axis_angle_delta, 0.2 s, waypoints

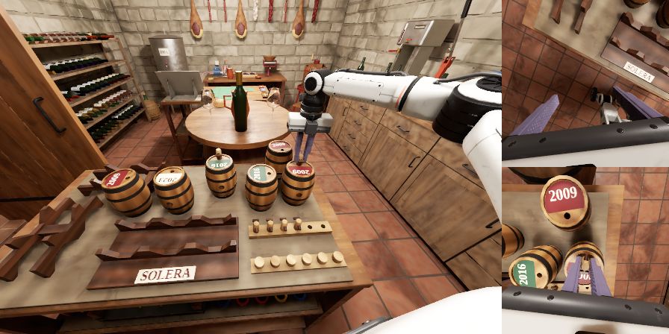R 566 -366 195, 1 0 -100, -39 -92 0, 19. L 320 390 270, 0 0 -100, 34 -94 0, 128. Base. Head -19 39. Camera 152 -28 559, 74 -25 -63, -33 -94 0

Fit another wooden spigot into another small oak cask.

right position: 0.0 0.0 0.3; rotation: -0.08 1.00 0.00 0.2; gripper: 0.0
left position: 0.0 0.0 0.0
base: 0.0 0.0 0.0
